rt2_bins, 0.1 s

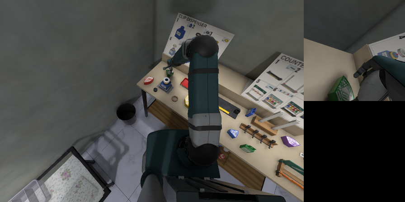R 704 53 63, 2 -9 -100, 98 19 0, 44, tips 15 6 124, 15 88 125, 6 43 74. Base. Head 2 62. Camera 4 176 804, 47 2 -88, 4 -100 0

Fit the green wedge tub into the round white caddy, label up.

0 128 128 123 128 128 128 137 128 128 128 128 128 128 128 128 128 128 128 128 128 128
